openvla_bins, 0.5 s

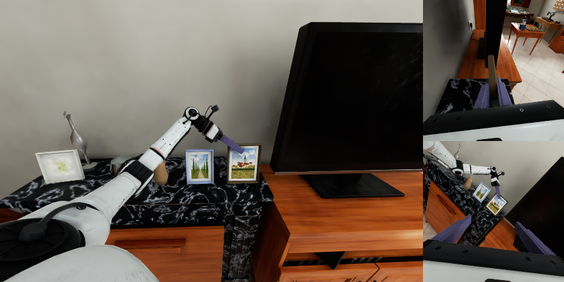R 289 180 170, -34 -13 93, 79 -58 21, 128. L 127 38 626, 82 54 16, 4 23 -97, 18. Camera 469, 0 -90 -43

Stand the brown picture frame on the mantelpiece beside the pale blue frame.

128 128 128 128 128 128 255 128 131 129 128 128 128 115
